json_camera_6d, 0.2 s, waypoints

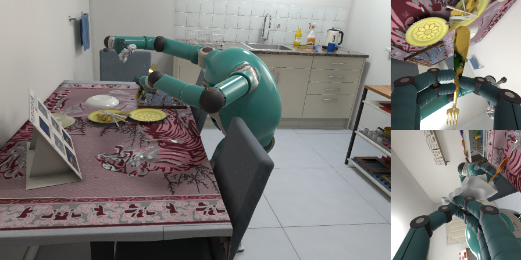R -342 -405 1669, 55 35 -76, 12 87 49, 0, tips 0 -4 145, 12 4 147, -12 3 148. L -247 -209 1595, -37 0 93, -83 -45 -33, 4, tips 0 13 130, 12 -8 131, -12 -7 131. Base. Camera 690, 6 -92 -38
{"right": {"position": [-0.342, -0.405, 1.669], "rotation": [-0.825, 0.359, -0.436, 0.120, 0.866, 0.486], "gripper": 0.000, "thumb": [0.000, -0.004, 0.145], "index": [0.012, 0.004, 0.147], "middle": [-0.012, 0.003, 0.148]}, "left": {"position": [-0.247, -0.209, 1.595], "rotation": [-0.422, 0.891, -0.168, -0.828, -0.455, -0.327], "gripper": 0.004, "thumb": [0.000, 0.013, 0.130], "index": [0.012, -0.008, 0.131], "middle": [-0.012, -0.007, 0.131]}, "base": [0.000, 0.000, 0.000]}

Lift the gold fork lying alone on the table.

{"right": {"position": [-0.342, -0.402, 1.617], "rotation": [-0.815, 0.297, -0.497, 0.199, 0.950, 0.242], "gripper": 0.000, "thumb": [0.000, 0.019, 0.131], "index": [0.012, -0.016, 0.136], "middle": [-0.012, -0.019, 0.136]}, "left": {"position": [-0.271, -0.269, 1.551], "rotation": [-0.862, 0.498, -0.090, -0.386, -0.762, -0.521], "gripper": 0.000, "thumb": [0.000, 0.011, 0.128], "index": [0.012, -0.006, 0.130], "middle": [-0.012, -0.004, 0.129]}, "base": [-0.001, 0.000, 0.000]}
